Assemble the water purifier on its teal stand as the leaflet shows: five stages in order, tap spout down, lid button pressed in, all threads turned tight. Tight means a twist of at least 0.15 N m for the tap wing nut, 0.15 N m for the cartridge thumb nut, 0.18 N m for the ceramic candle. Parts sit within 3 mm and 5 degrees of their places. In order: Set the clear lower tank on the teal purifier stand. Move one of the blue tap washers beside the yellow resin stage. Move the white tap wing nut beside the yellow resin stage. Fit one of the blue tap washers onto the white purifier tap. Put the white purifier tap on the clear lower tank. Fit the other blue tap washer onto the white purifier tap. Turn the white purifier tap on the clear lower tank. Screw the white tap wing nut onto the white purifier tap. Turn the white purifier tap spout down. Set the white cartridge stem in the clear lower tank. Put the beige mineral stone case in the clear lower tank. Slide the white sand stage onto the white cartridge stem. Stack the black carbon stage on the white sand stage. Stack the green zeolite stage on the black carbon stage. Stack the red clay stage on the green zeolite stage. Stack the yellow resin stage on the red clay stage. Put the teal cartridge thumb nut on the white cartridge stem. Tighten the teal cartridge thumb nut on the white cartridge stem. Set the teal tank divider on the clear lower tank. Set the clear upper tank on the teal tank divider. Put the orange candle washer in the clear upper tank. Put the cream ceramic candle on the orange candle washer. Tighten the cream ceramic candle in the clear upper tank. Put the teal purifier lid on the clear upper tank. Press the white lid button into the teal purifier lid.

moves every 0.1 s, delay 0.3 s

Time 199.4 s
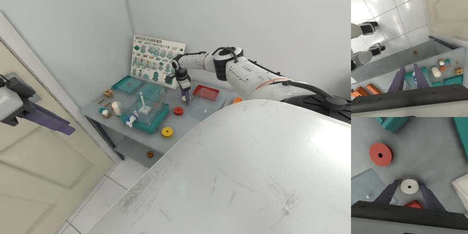C549 R514638413520598506468500595077e540546350 L414577309517597520423500563030e397540225 E451549

hold
hold
R500500500500500499494
hold
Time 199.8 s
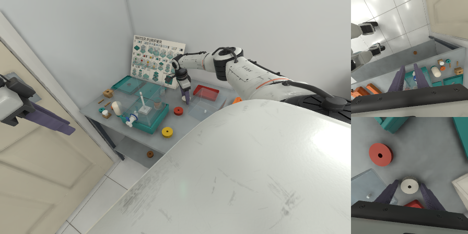C549 R514638413520598506469500595071e540546350 L414577309517597520423500563030e397540225 E451549

R500500500500500500494
hold
R499500500500499500494
hold
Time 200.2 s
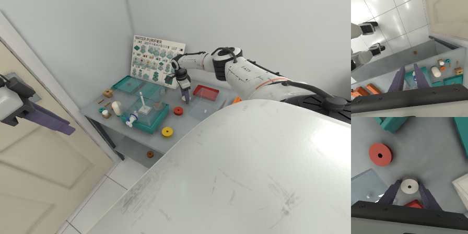C549 R514638413520598506469500595059e539546350 L414577309517597520423500563030e397540225 E451549

R500500500500500500494
R500500500
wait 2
R500490500
R499478500e507485502
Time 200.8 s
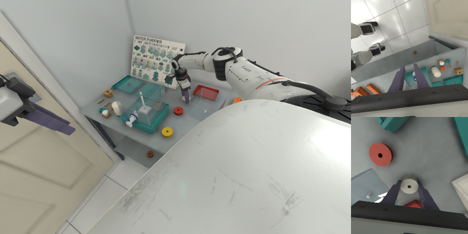C549 R514638413520598506469500595056e539546350 L414577309517597520423500563030e397540225 E451549

R496465498500499500500e511479502
R492456495500496500500e512476503
R485452492500494500500
R480451489499492500500
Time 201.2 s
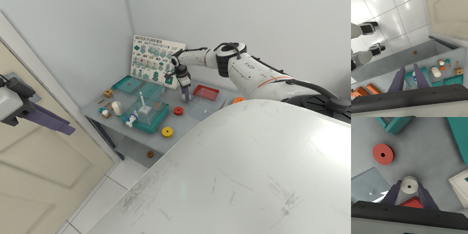C549 R514632413520598507469500595056e541543350 L414577309517597520423500563030e397540225 E451549

R478452488499491500500
R477452488500491500500
R477452488500491499500
R476453488499490500500
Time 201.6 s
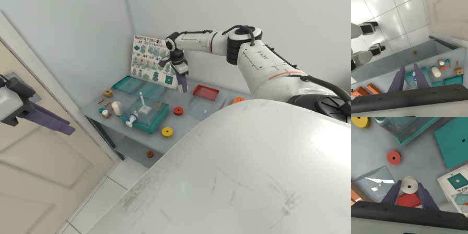C549 R508613410519598509460500592056e546533351 L414577309517597520423500563030e397540225 E451549

R474455486499489500500e488480499
R470458484500488500500e486479498
R465464482500486500500
R460473479500484499500
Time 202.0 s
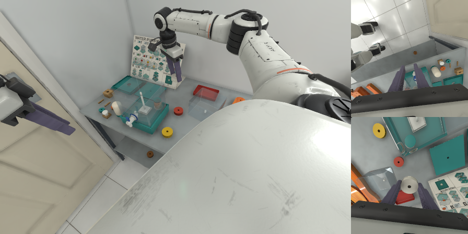C549 R496590404517598511446500584056e545526350 L414577309517597520423500563030e397540225 E451549

R455485477500482499500
R452495476500481500500
R453506475499481500500e474498496
R456513477499482501500
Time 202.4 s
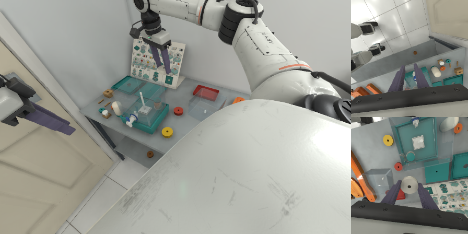C549 R480576395515598516428500570056e537519349 L414577309517597520423500563030e397540225 E451549

R466513482500486501500
R478510488500491501500
R489505494
R497501499500499500500
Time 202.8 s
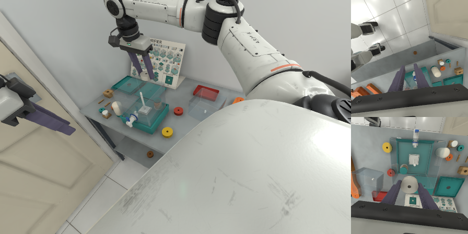C549 R462578386511598518413501550056e525518348 L414577309517597520423500563030e397540225 E451549

hold
hold
hold
hold
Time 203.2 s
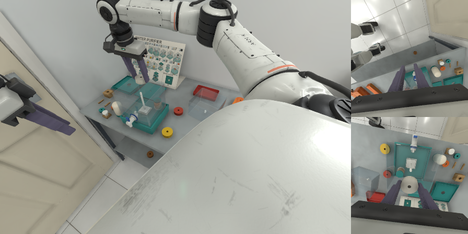C549 R456581383509598519409500542056e522519347 L414577309517597520423500563030e397540225 E451549

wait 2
R498506493
R495513487
R493521485
R493525486
R496523492
R499519498500500501500
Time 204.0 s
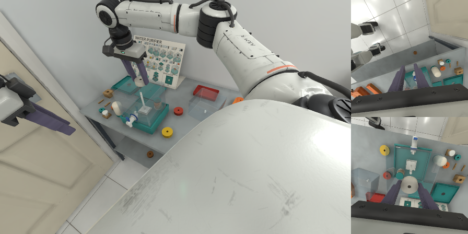C549 R455583380509598519409500542056e522520347 L414577309517597520423500563030e397540225 E451549

R500522500e502505501
R500529500
R500536500
R500541500
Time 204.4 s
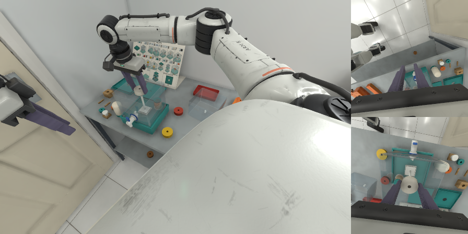C549 R454593376509598519409500542056e521525348 L414577309517597520423500563030e397540225 E451549

R500541500
R500537500
R500528500
R500517500
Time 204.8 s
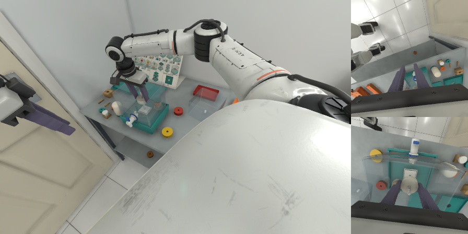C549 R454608376509598519409500542056e520530348 L414577309517597520423500563030e397540225 E451549

R500507500
hold
R500500500
hold
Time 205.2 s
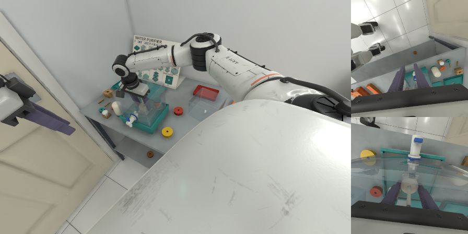C549 R454621376509598519409500542056e519537348 L414577309517597520423500563030e397540225 E451549

R500500500500500500512
hold
hold
hold
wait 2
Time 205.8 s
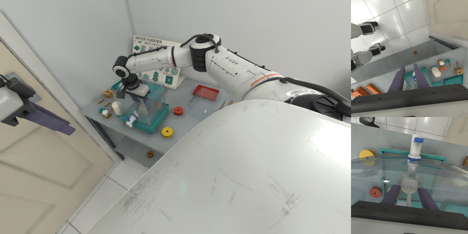C549 R454622376509598519409500542057e519537348 L414577309517597520423500563030e397540225 E451549

R500498500
R501487500e502491501
R501473500e505485502
R500459500e506480501
R500451499e505477500
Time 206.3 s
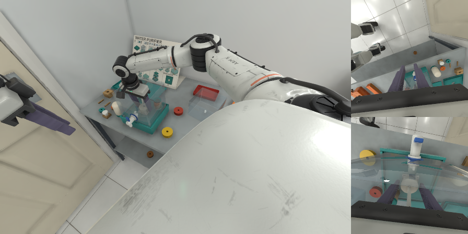C549 R454621376509598519409500542068e519537348 L414577309517597520423500563030e397540225 E451549

R500446500
R501446500
R503447501
R509452504
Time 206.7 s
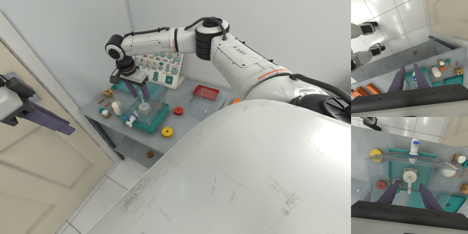C549 R454601376508598519409499542068e521528348 L414577309517597520423500563030e397539225 E451549

R525469510e522486502
R541488517e537494505
R549501520e544502505
R550505521
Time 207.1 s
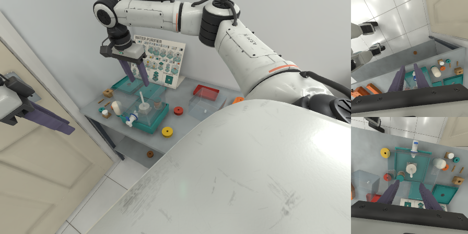C549 R457579377508598519409499542068e523519348 L414577309517596520423500563030e397540226 E451549

R550507520
R550507520500501500500
R550506520
R550506520
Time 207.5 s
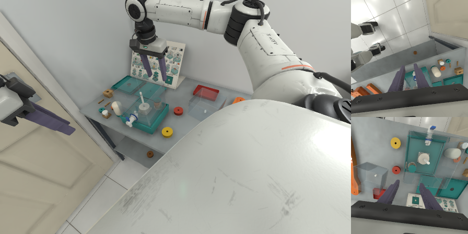C549 R478580386508598519409499542068e541519350 L414577309517597520423500563030e397540225 E451549

R550506520
R550506519e531504491
R551507519
R551507518
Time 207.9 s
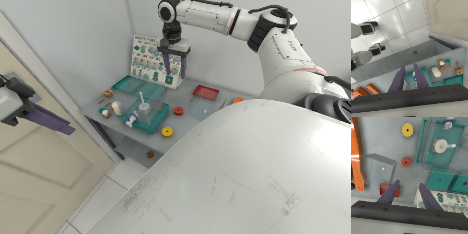C549 R500583395508598519410499543068e559524348 L414577309517596520423500563030e397540225 E451549

R551509515500501499500
R551510513
R552512510
R552514507
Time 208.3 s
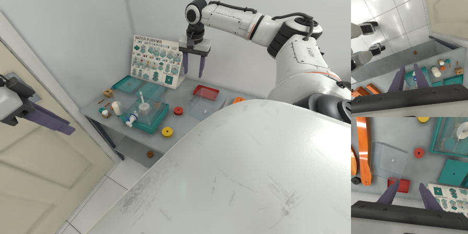C549 R522586403508598519410499543068e573527343 L414577309517596520423500563030e397540225 E451549

R552515504
R551516501
R551518499500501500500
R551519496
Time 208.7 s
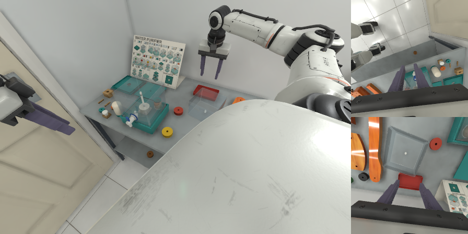C549 R545591407508598519410499543068e585532337 L414577309517596520423500563030e397540225 E451549

R550520494
R549520494
R550521493e516510480
R550520493e514510481
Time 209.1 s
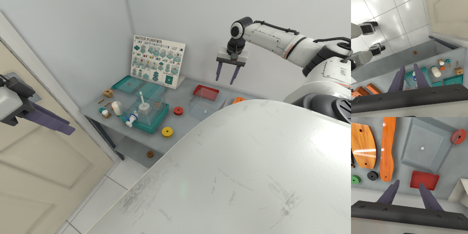C549 R568599406508598519410499544068e595536328 L414577309517596520423500563030e397540225 E451549

R549520493e512508482
R549521494500501499500e509507485
R549521494e507505488
R549520494e505504492
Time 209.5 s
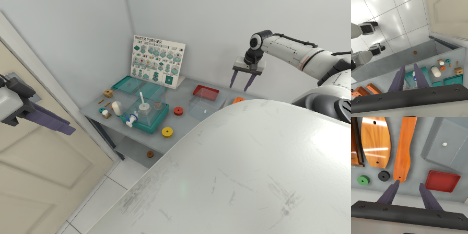C549 R589609403508598519410499544068e603540319 L414577309517597520423500563030e397540225 E451549

R549519493
R544520494
R530520496
R515517499
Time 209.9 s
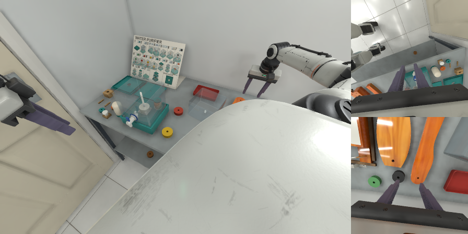C549 R611618401509598518410500545068e606542314 L414577309517597520423500563030e397540225 E451549

R505510500
hold
hold
hold
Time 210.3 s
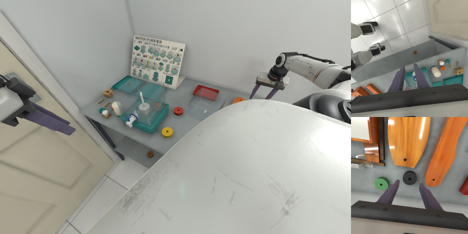C549 R622626399509598518410500545068e606544314 L414577309517597520423500563030e397540225 E451549

hold
hold
R499500500
hold
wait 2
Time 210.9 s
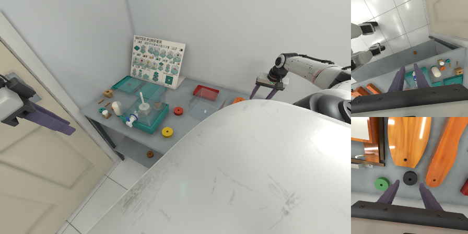C549 R622626399509598519411500545068e606544314 L414577309517597520423500563030e397540225 E451549

R500507500
R500514500
R499521500
R499524500
R500520500
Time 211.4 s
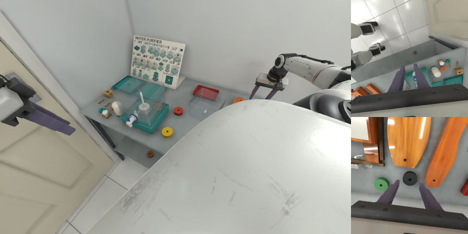C549 R622627399509598519411500545068e605544314 L414577309517597520423500563030e397540225 E451549

R500514500
R500507500
hold
hold
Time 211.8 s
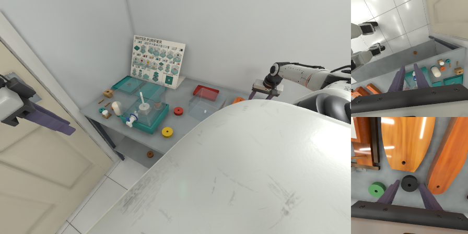C549 R622637399509598518411500545068e604546317 L414577309517597520423500563030e397540225 E451549

R500500499500500500494
hold
R500500500
R500500501500500500494
hold
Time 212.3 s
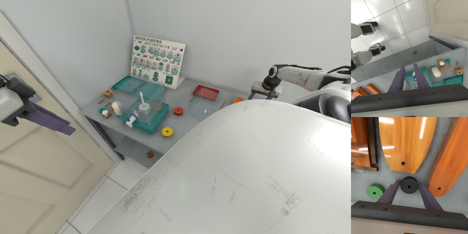C549 R622638399509598519411500545068e603547317 L414577309517597520423500563030e397540225 E451549

R500500500500500500494
hold
R500500500500500500494
hold
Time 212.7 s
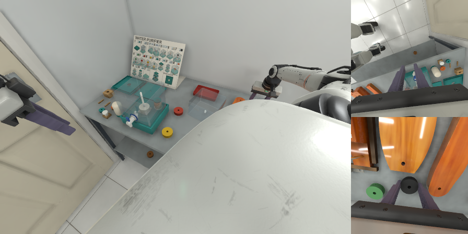C549 R622638399509598519411500545056e603547317 L414577309517597520423500563030e397540225 E451549

hold
R500490500
R499478500
R490468501500498500500
R480462504500495500500e506494493
R468464508500492500500
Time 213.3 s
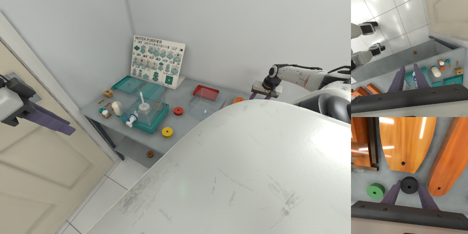C549 R622637399509598519411500545056e604546316 L414577309517597520423500563030e397540225 E451549

R458469511500489500500
R453471512499488500500
R452471511499488500500
R453472511500488500500
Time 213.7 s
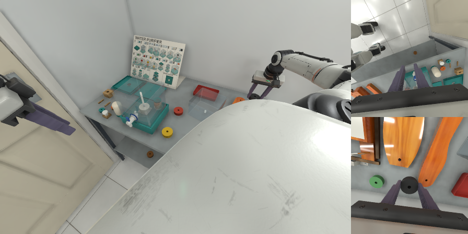C549 R614622401508598520408500538056e606543314 L414577309517597520423500563030e397540225 E451549

R454472511500488501500
R454471511500488501500
R453471511500488500500
R453471510500488500500
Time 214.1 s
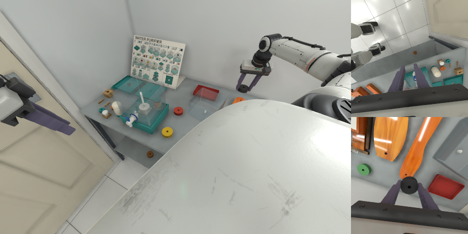C549 R593609406505598521402500521056e603540318 L414577309517597520423500563030e397540225 E451549

R454471510500488500500
R454471511500488500500
R453472511500488500500
R452473509500487500500
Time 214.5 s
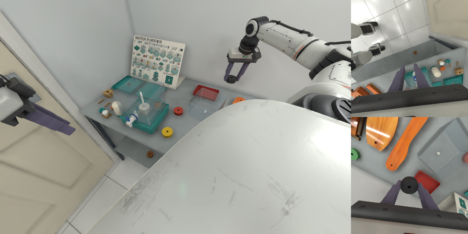C549 R575598410501598521400500505056e597536326 L414577309517597520423500563030e397540225 E451549

R451475506500487500500
R449478502500487501500
R448481499500487501500e476487513
R447486495500486500500
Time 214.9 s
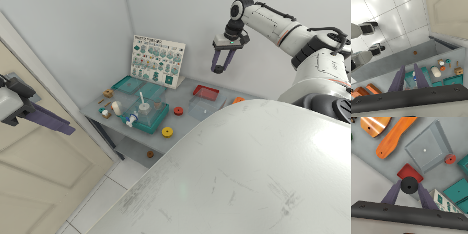C549 R552584415497598520401500483056e587532335 L414577309517597520423500563030e397540225 E451549

R446489491501486500500
R447495486500486500500
R447498483500486501500
R448501480500486501500
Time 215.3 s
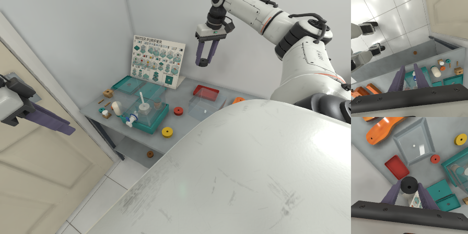C549 R529575414492598519407500464056e576527342 L414577309517597520423500563030e397540225 E451549

R449504477500486500500
R450505476500486500500e480494506
R450505477500486501500e478493506
R450505477499487501500
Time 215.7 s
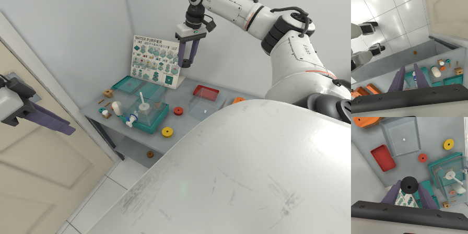C549 R506574407488598518417500445056e568525345 L414577309517597520423500563030e397540225 E451549

R450506476499487500500
R450505476500486500500
R450505476500486501500
R450505477500487501500e465495502
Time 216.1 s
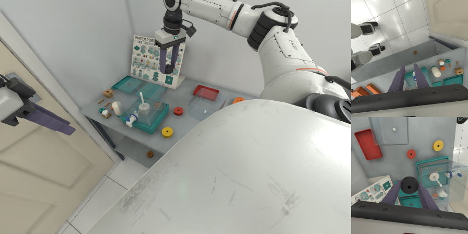C549 R484577397485598514430500429056e557523348 L414577309517597520423500563030e397540225 E451549

R451505478500487500500
R457503480501488501500
R466504483500491501500
R481502491500495501500
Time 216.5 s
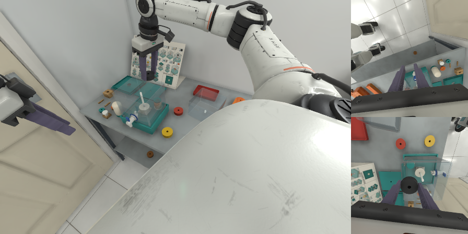C549 R464579387483598511444500417056e542522350 L414577309517597520423500563030e397540225 E451549

hold
R500499500
hold
hold
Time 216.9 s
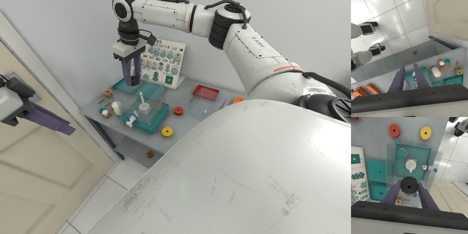C549 R447581379481598508458500409056e531522349 L414577309517597520423500563030e397540225 E451549

hold
R506505498
R512511495500500499500
R515519494
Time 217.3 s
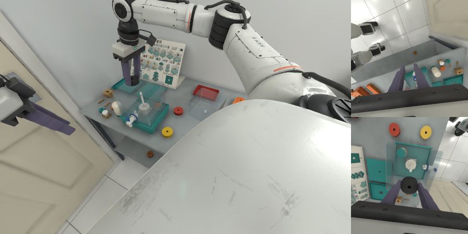C549 R447581379481598509458500409056e531522349 L414577309517597520423500563030e397540225 E451549

R515524494
R509523496
R503519498
R500519500
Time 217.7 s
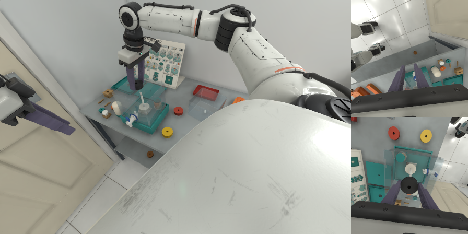C549 R451585377481598509458500409056e536524350 L414577309517597520423500563030e397540225 E451549

R500522500e501504500
R500529500
R500534500
R500537500
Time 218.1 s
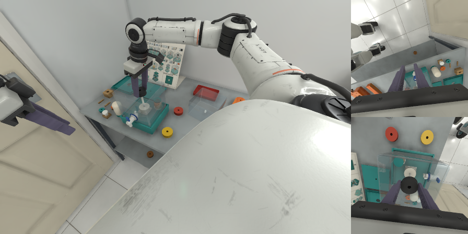C549 R453595376482598509458500409056e538528351 L414577309517597520423500563030e397540225 E451549

R500534500
R500524500
R500514500
R500506500
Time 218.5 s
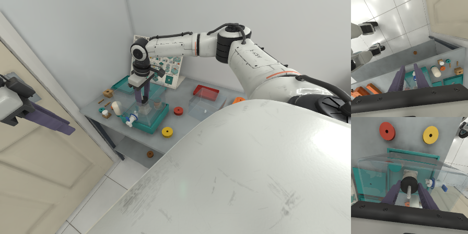C549 R454609376482598508458500409056e538532351 L414577309517597520423500563030e397540225 E451549

R500502500
hold
hold
R500500500500500500512
